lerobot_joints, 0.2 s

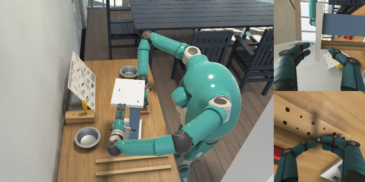R joints 95 63 -114 123 -105 52 144, 343 -209 40, -1 0 -100, -48 88 0, 11, tips 0 -15 129, 12 14 131, -12 14 130. L joints 98 63 -107 69 25 84 66, 508 135 368, -22 -98 0, 0 0 -100, 49, tips 0 33 145, 12 -33 147, -12 -32 147. Torso joints 478. Base. Camera 566 958 1283, -11 -72 -68, -99 12 4
{"right_j1.pos": 95.3, "right_j2.pos": 62.5, "right_j3.pos": -114.3, "right_j4.pos": 122.8, "right_j5.pos": -105.0, "right_j6.pos": 52.5, "right_j7.pos": 143.8, "right_grip.pos": 9, "right_thumb_x.pos": 0.0, "right_thumb_y.pos": -14.7, "right_thumb_z.pos": 129.3, "right_index_x.pos": 11.5, "right_index_y.pos": 13.8, "right_index_z.pos": 130.8, "right_middle_x.pos": -11.5, "right_middle_y.pos": 13.6, "right_middle_z.pos": 130.5, "left_j1.pos": 97.8, "left_j2.pos": 62.9, "left_j3.pos": -106.9, "left_j4.pos": 69.1, "left_j5.pos": 25.0, "left_j6.pos": 83.5, "left_j7.pos": 66.5, "left_grip.pos": 39, "left_thumb_x.pos": 0.0, "left_thumb_y.pos": 33.4, "left_thumb_z.pos": 145.4, "left_index_x.pos": 11.5, "left_index_y.pos": -32.9, "left_index_z.pos": 146.9, "left_middle_x.pos": -11.5, "left_middle_y.pos": -32.4, "left_middle_z.pos": 146.7, "t1.pos": 478.1, "forward.pos": 0.0, "left.pos": 0.0, "turn_left.pos": 0.0}

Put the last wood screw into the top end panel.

{"right_j1.pos": 94.4, "right_j2.pos": 62.1, "right_j3.pos": -114.4, "right_j4.pos": 122.2, "right_j5.pos": -105.9, "right_j6.pos": 52.1, "right_j7.pos": 144.1, "right_grip.pos": 9, "right_thumb_x.pos": 0.0, "right_thumb_y.pos": -14.8, "right_thumb_z.pos": 130.1, "right_index_x.pos": 11.5, "right_index_y.pos": 14.6, "right_index_z.pos": 130.9, "right_middle_x.pos": -11.5, "right_middle_y.pos": 13.5, "right_middle_z.pos": 130.6, "left_j1.pos": 97.7, "left_j2.pos": 62.9, "left_j3.pos": -106.9, "left_j4.pos": 69.0, "left_j5.pos": 25.0, "left_j6.pos": 83.6, "left_j7.pos": 66.5, "left_grip.pos": 39, "left_thumb_x.pos": 0.0, "left_thumb_y.pos": 33.2, "left_thumb_z.pos": 145.2, "left_index_x.pos": 11.5, "left_index_y.pos": -32.7, "left_index_z.pos": 147.0, "left_middle_x.pos": -11.5, "left_middle_y.pos": -32.8, "left_middle_z.pos": 146.8, "t1.pos": 478.1, "forward.pos": -0.1, "left.pos": 0.0, "turn_left.pos": 0.0}
